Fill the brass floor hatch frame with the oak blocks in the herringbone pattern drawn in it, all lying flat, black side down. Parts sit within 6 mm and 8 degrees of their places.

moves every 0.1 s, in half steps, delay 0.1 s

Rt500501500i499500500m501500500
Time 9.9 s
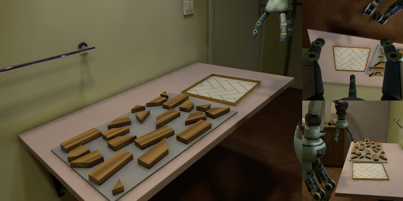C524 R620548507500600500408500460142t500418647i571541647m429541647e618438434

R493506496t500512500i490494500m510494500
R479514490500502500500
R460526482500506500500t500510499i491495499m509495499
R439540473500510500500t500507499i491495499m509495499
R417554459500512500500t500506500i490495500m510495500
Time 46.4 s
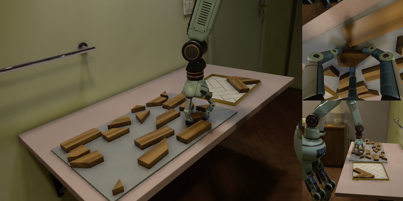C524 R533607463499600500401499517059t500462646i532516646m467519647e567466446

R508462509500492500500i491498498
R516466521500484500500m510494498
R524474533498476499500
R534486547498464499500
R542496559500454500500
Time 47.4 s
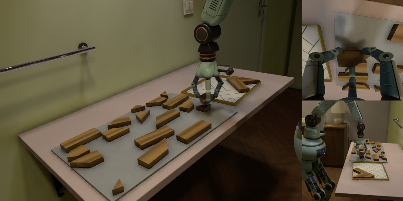C524 R549598486499600500409499458058t500463646i531517646m466519647e581461454

R556504579501440498500
R551506569501444498500
R547510563503450500500
R535510548502462501500
R527508536500472500500
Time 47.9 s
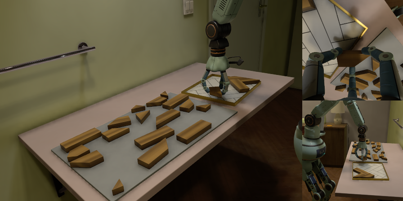C524 R564600506500600500443499418058t500463646i531516646m466518647e589466464

R516506521501484498500i491498498
R507504511501492498500
R503502505
hold
hold
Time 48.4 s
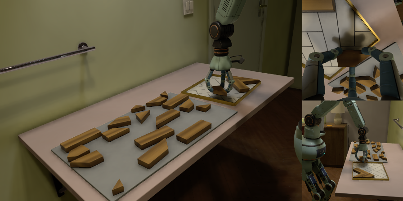C524 R568601512500600500456500410058t500463646i531516646m466518647e591468467

hold
R498508499502498501500
R500518497
R500522497500498500500
R498518499
R498514499
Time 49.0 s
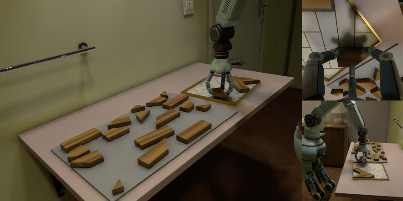C524 R568604512500600500457500410058t500463646i531516646m466518647e590470468

R498512499
R498510499
hold
R500502500
hold
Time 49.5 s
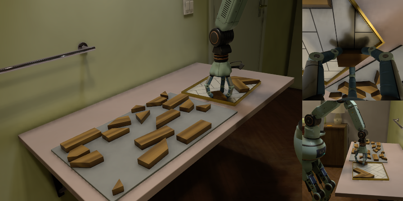C524 R568607512500600500457500410058t500463646i531516646m466518647e589472469

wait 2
Rt500502499i495499499m506497499
Rt500499500i499500500m501500500
Rt500498500i502501500m498501500
R498498499t500496500i504502500m497502500
R498486499t500490500i511507500m492505500
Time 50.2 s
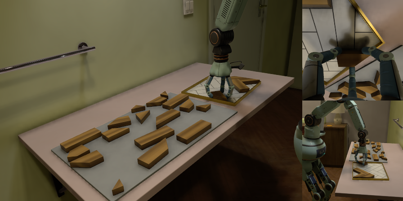C524 R568607512500600500457500410061t500461646i532516646m464519647e589472469

R498472499t500479500i520513500m482511499
R493458489t500483500i517511500m486509499
R487448476500498500500i510507500
R474452457
R461464438500496500500m499501500
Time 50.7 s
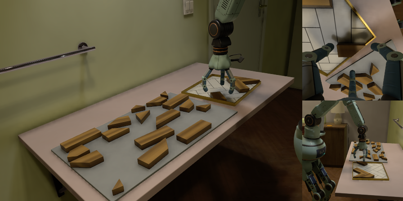C524 R565597508500600501458500409103t500440646i552529647m448529646e590466464

R449482418500494500500
R441494403498494499500i500501500
R437500398498494499500
R437502395499492502500
R437504398499492502500
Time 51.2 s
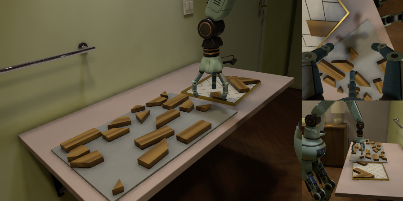C524 R551594483500600501463501407104t500440646i552530647m448530646e584458452

R437508398499494502500
R436512396499494502500
R439516396500492500500
R445520407500492500500
R450522419497494500500
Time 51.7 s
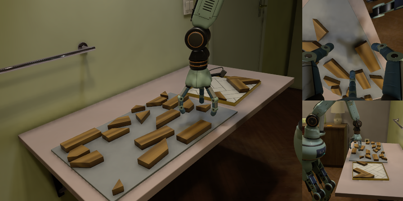C524 R534597455500600501469501405104t500440646i552530647m448530646e572457440

R461522438
R472518453499498502500
R483514470
R492510485
R497506495
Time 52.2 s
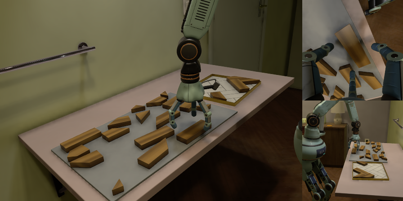C524 R526602442500600501471501404104t500440646i552530647m448530646e563461434

hold
R500500500500498500500
hold
R500502500t500506500i495497500m506497500
R500516500t500512500i490494500m511494500
